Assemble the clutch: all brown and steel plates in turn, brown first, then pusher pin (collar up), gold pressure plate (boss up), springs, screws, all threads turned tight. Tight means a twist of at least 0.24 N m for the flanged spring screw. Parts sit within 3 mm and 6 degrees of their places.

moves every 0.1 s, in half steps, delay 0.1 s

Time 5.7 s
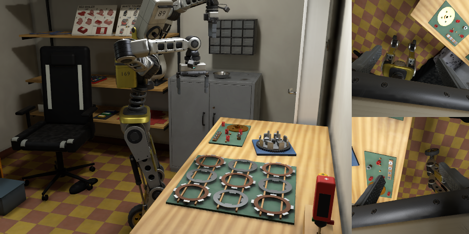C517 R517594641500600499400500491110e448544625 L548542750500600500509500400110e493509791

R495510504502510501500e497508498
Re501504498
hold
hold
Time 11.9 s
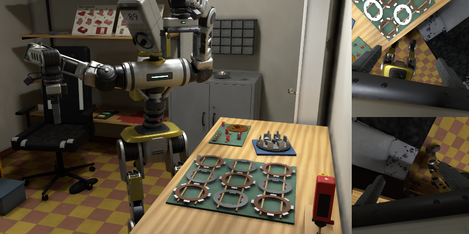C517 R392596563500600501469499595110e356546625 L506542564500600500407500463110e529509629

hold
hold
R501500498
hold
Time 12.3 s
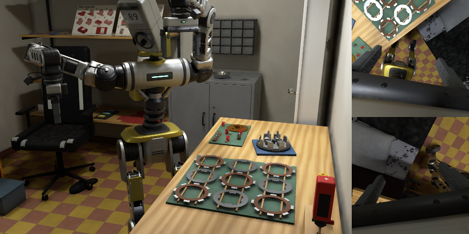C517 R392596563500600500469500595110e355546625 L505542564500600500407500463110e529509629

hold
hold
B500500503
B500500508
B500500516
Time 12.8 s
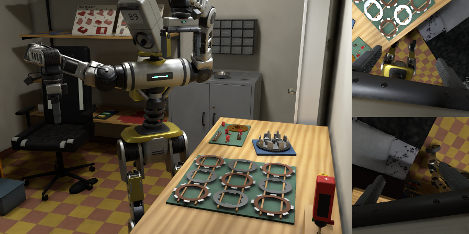C517 R392596563500600500468500595110e356546625 L506542564500600500407500463110e529509629

B500500525
B500500533
R503500499 L502500501 B500500540
L502500501 B500500547
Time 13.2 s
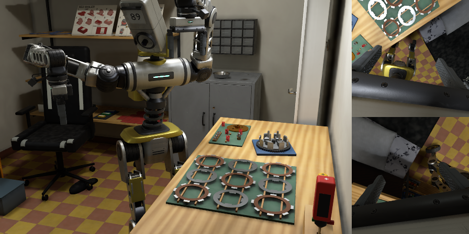C517 R399596558500600500462500592110e358546617 L512542567500600500410500456110e531509633

B500500554
B499500560
B499500565
L502500501 B500500570
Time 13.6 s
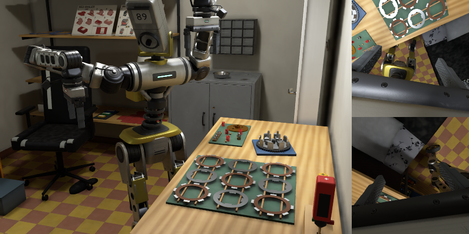C517 R416596548500600500448500585110e366546599 L526542574500600500418500443110e534509643

R501500498 B500500574
B500500578
B500500581
B500500583
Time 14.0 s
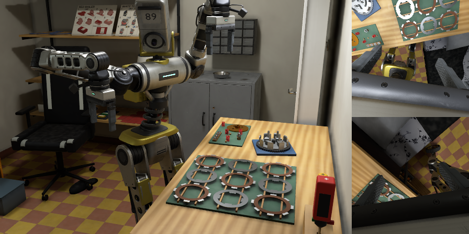C517 R442596538500600500431499572110e382546578 L544542588500600500432500426110e537509657

B500500584
B500500585
B499500585
B499500583
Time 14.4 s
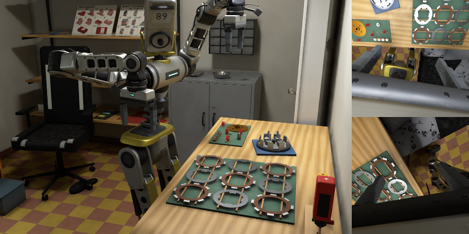C517 R473596534500600500415500553110e405546558 L559542608500600500453500412110e535509673

B500500581
B500500579
B500500576
B500500572
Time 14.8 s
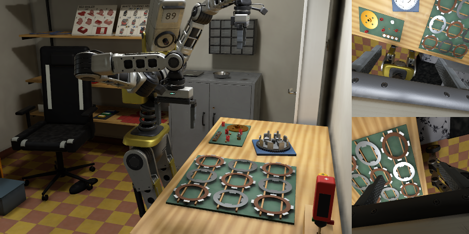C517 R503596538500600500405500530110e432546545 L569542631500600500476500403110e530509688

B500500567
B500500561
B500500555
L498500499 B500500549
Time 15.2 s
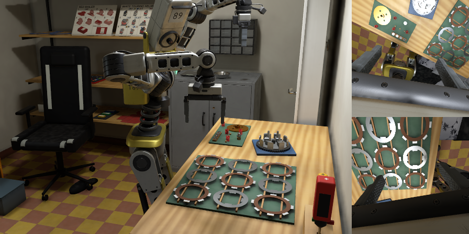C517 R527596547500600500401500511110e456546539 L573542651500600500496500400110e523509699

B499500543
R498500499 B499500535
B500500527
B500500520
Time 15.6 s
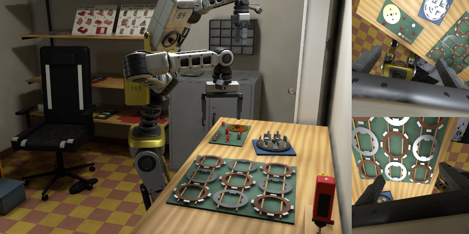C517 R541596555500600500400500497110e471546538 L572542664500600500509500400110e517509705

R500500500 L501500498 B500500512
R498500499
L499500497
hold
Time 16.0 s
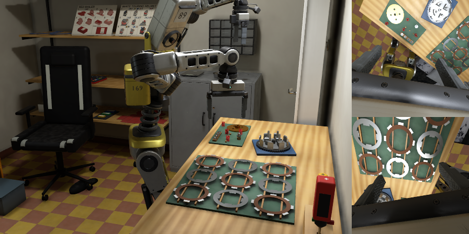C517 R545596558500600500400500493110e476546538 L572542668500600500513500401110e515509707

hold
hold
hold
R493512492500496500493
R485528482500492500477 L499500502
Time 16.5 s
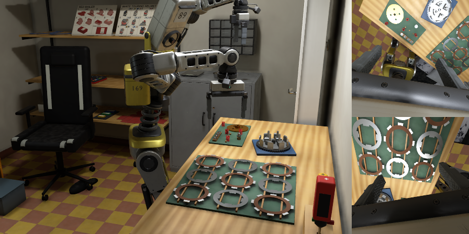C517 R545596558500600500400500494110e476546538 L572542668500600500513500401110e516509707

R474546469500486500500 L497506514500498500500
R468562456500480500482 L494512531500496500500e498492545
R462572450498476499500 L489518556500494500500e498494580
R458578448498476499482 L487526575500492500500e496498599
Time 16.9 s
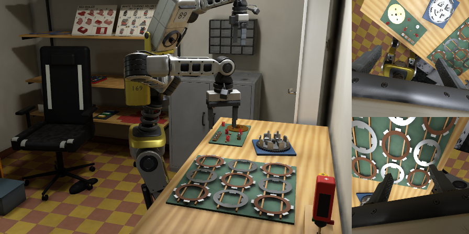C517 R540605551500600500401500484069e469546540 L572543671500600500514500401110e515508711

R456578447500476500500 L484530588500490500500e491506605
R458580448500476500487 L481532593500488500500e484510604
R462584453498478499500 L481534593500488500500e478512595
R467586458498480499494 L480534595500488500500e479522594
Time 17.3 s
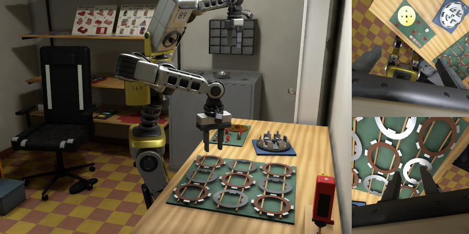C517 R531622540500600501406500466038e462548542 L568549689500600500521500402110e513509733

R473588466499486502500 L482534596500488500500
R482586478499490502500 L482534596501490503500e477532584
R491568488 L483532594502490501500e477538581
R496546495498498499500 L483534594502488501500e471540575
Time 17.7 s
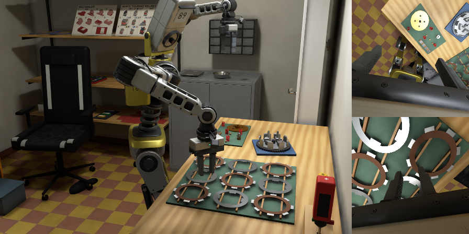C517 R525641533500600500410500456032e463550541 L564557709500600500529499404110e508514752

R500522500 L480532595500488500500e470546573
R500506500 L480532595500490500500e471552571
R500500500 L482534596502490501500e467550562
L483534594502488501500e463546553
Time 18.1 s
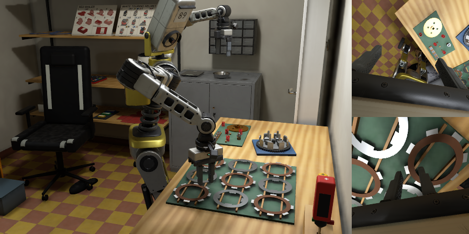C517 R525647533500600500411500455032e466552539 L560564729500600500537499407110e501525768

L482530589500488500500
L484528581500490500500e472554544
L488522562502492501500
L492516542
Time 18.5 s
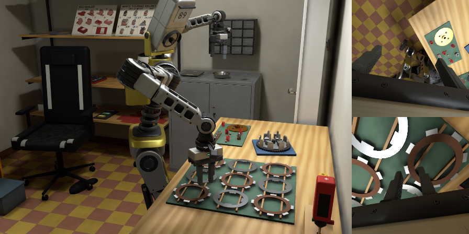C517 R525647533500600500411500455032e466552539 L556571748500600500545499410110e494535779

L495506520
L499502506500498500500
hold
L501500498500500500500
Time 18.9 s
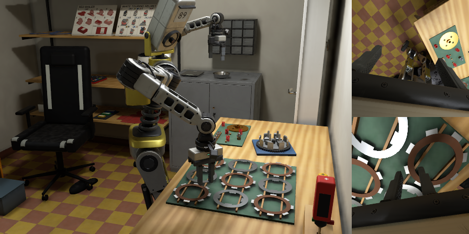C517 R525647533500600500411500455032e466552539 L555573754500600500547500412110e492539782

hold
L500500500
R500506500
R501518503
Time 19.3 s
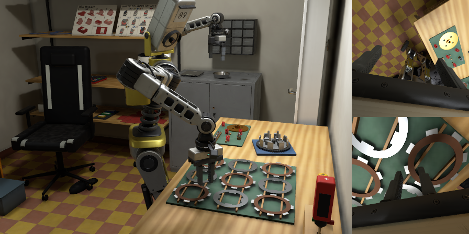C517 R525647533500600500411500455032e466552539 L555573754500600500547500412110e492539782

R501528503
R501530503
R502522501
hold
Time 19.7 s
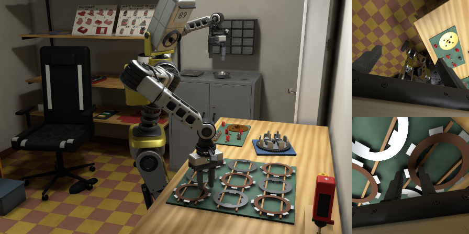C517 R525653533500600500411500455032e468553538 L555573754500600500547500412110e492539782

hold
hold
R500500500500500500478
hold
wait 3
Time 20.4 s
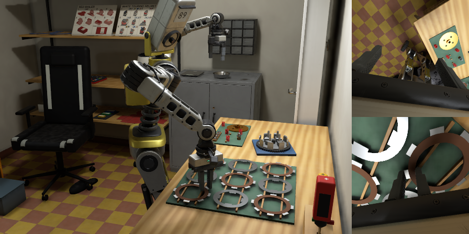C517 R525653533500600500411500455020e469553538 L555573754500600500547500412110e492539782

hold
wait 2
R500484500
R502466504500498500500
R514446520500494500500e483492509
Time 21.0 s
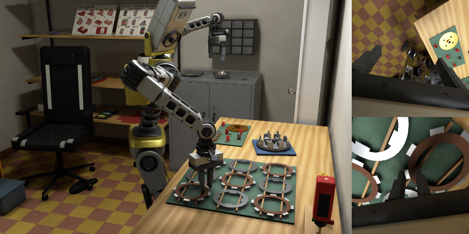C517 R525651533500600500411500455020e468553538 L555573754500600500547500412110e492539782

R528436536500490500500e490496506
R542442556502486501500e506502497
R553454569502482501500
R561468579500480500500
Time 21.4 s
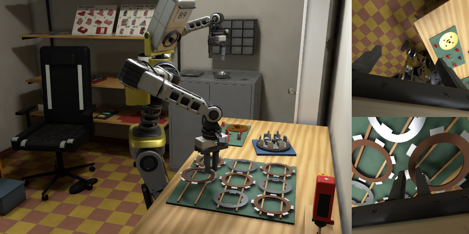C517 R532639542500600500415500447020e467552539 L555573754500600500547500412110e492539782

R562476581500478500500
R561482583500478500500
R562486584500478500500
R562490584500478500500
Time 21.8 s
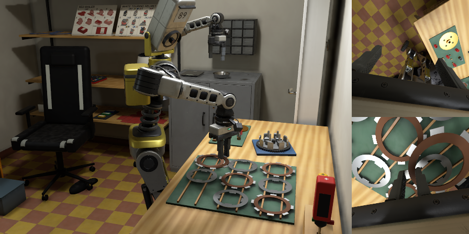C517 R545634560500600499424499435020e479557534 L555573754500600500547500412110e492539781

R562494584502478501500
R563496582502478501500
R563496582501478498500
R562498584501478498500
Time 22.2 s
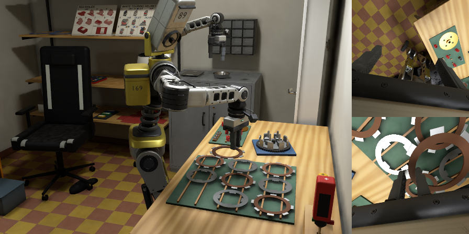C517 R558633578499600500436499423020e500569532 L555573754500600500547500412110e492539781

R562498584500478500500
R564500585500478500500e608550548
R564500585500478500500
R562500584501478498500
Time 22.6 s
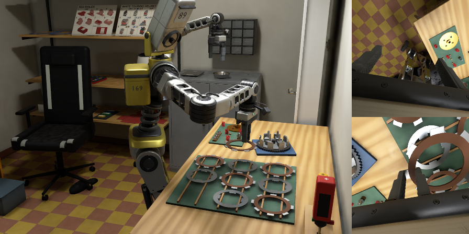C517 R572632596499600500449500414020e523582540 L555573754500600500547500412110e492539781

R562502584501478498500
R562502584500478500500
R562500584500478500500
R562502584501478498500
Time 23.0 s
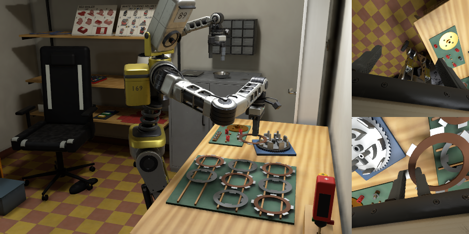C517 R585633614499600500464500407020e542589554 L555573754500600500547500412110e492539781

R563502582501478498500
R563504582499478497500
R562504581499478497500
R560506580501480498500
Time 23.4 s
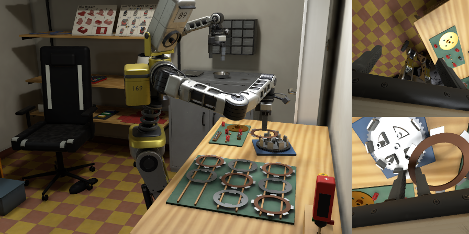C517 R599633632500600500480499402020e555590572 L555573754500600500547500412110e492539781

R555508573501482498500
R543510554501486498500
R527512534501490498500
R514508515
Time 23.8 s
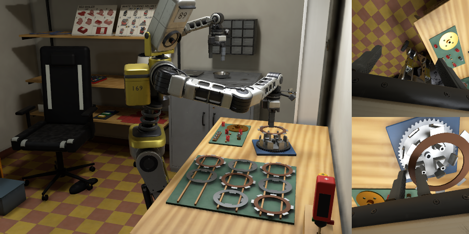C517 R609635645500600500492500400020e562588590 L555573754500600500547500412110e492539781

hold
R500500500500500500500
hold
R498504499
R501518498
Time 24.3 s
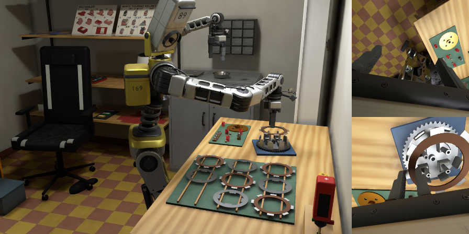C517 R610636647500600500493500400020e563588593 L555573754500600500547500412110e492539781

R501534498
R500542500
R500542500
R500538500
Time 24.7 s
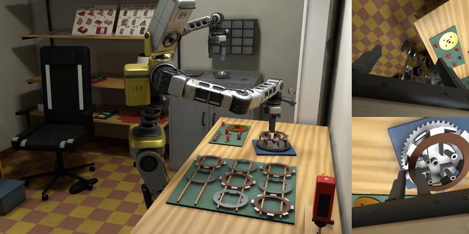C517 R610643646500600500493500400020e562591593 L555573754500600500547500412110e492539781

R500534500
R500530500
R500524500
R500512500
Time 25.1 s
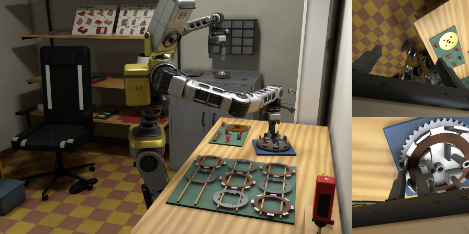C517 R610650646500600500493500400020e561594593 L555573754500600500547500412110e492539781

R500504500
hold
hold
R500500500500500500510
R500500500500500500509
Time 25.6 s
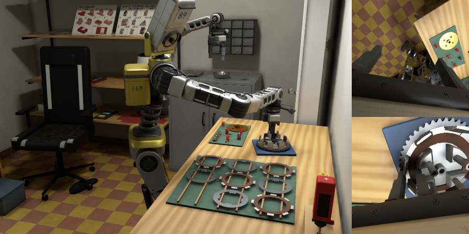C517 R610651646500600500493500400020e561595594 L555573754500600500547500412110e492539781

hold
hold
R500490500
R500474500
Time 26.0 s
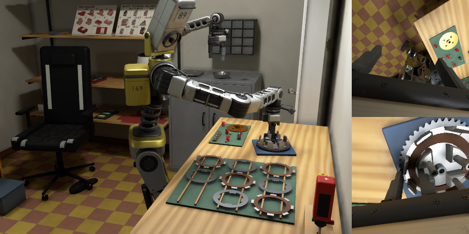C517 R610651646500600500493500400029e561595594 L555573754500600500547500412110e492539781

R500448500
R500424500
R487422486
R463440460499502502500
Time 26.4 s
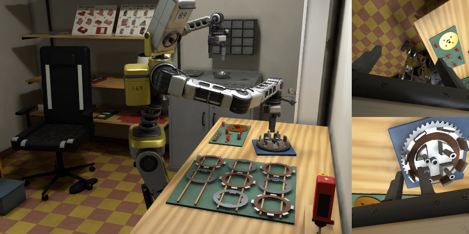C517 R610638646501600500493500400029e562590593 L555573754500600500547500412110e492539781

R442464437501504503500
R433484425502506501500
R427496422500506500500
R426500421499506502500
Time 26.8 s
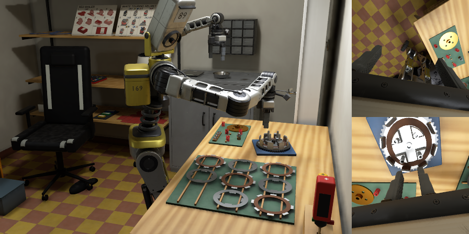C517 R598631633501600500490500401029e558588577 L555573754500600500547500412110e492539781

R424500420499506502500
R425500418499506502500
R425502418501506503500
R426502421501506503500
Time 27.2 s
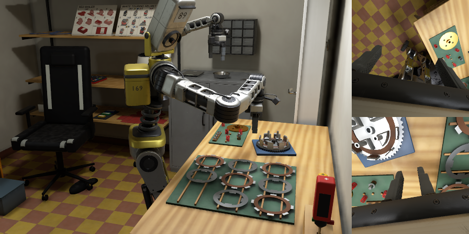C517 R582631615500600500486500401029e546588558 L555573754500600500547500412110e492539781

R426502421500506500500
R426502421500506500500
R426502421499506502500
R427500419499506502500
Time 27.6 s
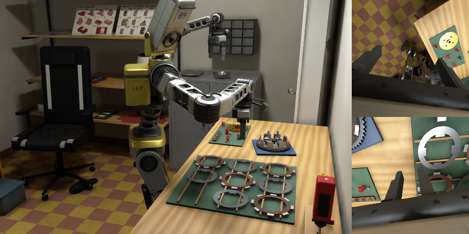C517 R566631598501600500481500402029e527583542 L555573754500600500547500412110e492539781

R428500420499506502500
R428502420500506500500
R426506421500506500500
R427506419500506500500
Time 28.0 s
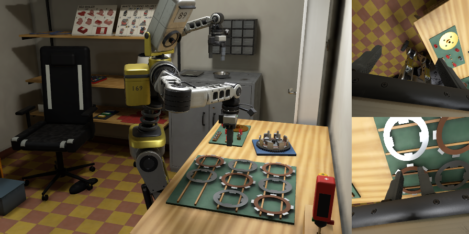C517 R551632581501600500477500403029e502571532 L555573754500600500547500412110e492539781

R427510419499506502500
R427512419499506502500
R427516422500506500500
R429522423500506500500e412460537
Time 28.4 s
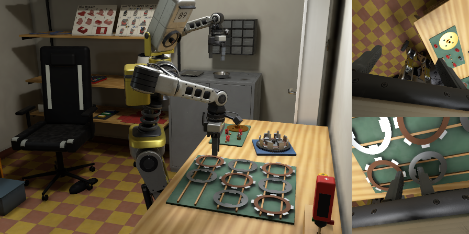C517 R535634564500600500473500404029e476555535 L555573754500600500547500412110e492539781

R434534426500506500500
R441546434
R454550451499504502500
R475544472
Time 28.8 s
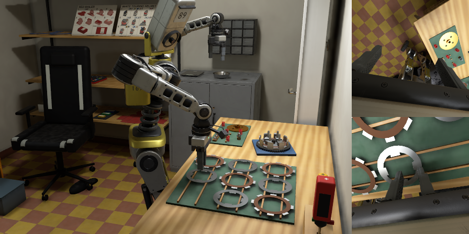C517 R521642550500600501470501405029e462548542 L555573754500600500547500412110e492539781

R492532491
hold
R500502500
hold
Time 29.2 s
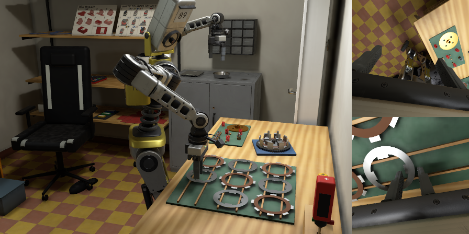C517 R519648547500600500469500405029e463549541 L555573754500600500547500412110e492539782

hold
R502512501
R502526504
R501530503
R500526500e509514492
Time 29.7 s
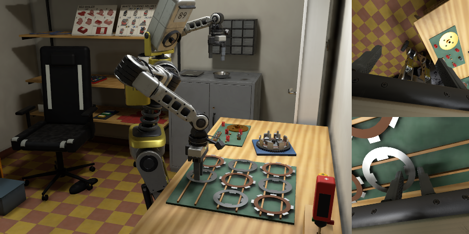C517 R520650548500600500469500405029e464550540 L555573754500600500547500412110e492539782

R500516500
hold
hold
R500498500500498500481
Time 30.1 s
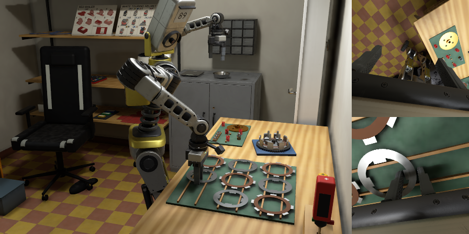C517 R520654548500600500469500405029e466552539 L555573754500600500547500412110e492539781

hold
hold
hold
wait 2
R500482500
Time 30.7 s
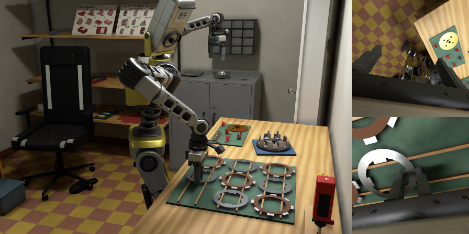C517 R520654548500600500470500405022e466552539 L555573754500600500547500412110e492539781

R503462502
R519440515
R537428533500498500500
R557436549500496500500e521514487
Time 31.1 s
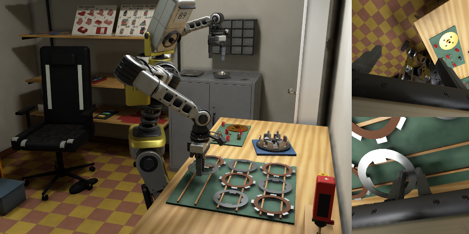C517 R522644550500600500470500405022e463549541 L555573754500600500547500412110e492539781

R574450561500494500500e554532471
R582466566500492500500e579544462
R585476569500492500500
R587484570501494498500
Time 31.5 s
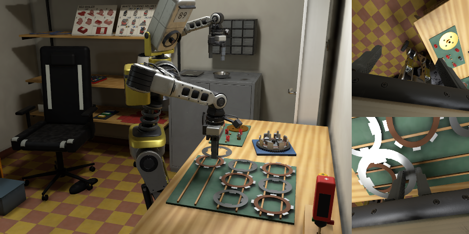C517 R538634563499600499474499403022e473554536 L555573754500600500547500412110e492539781

R586488572503494499500
R584492571502494501500
R587496570500492500500
R587498570501492498500
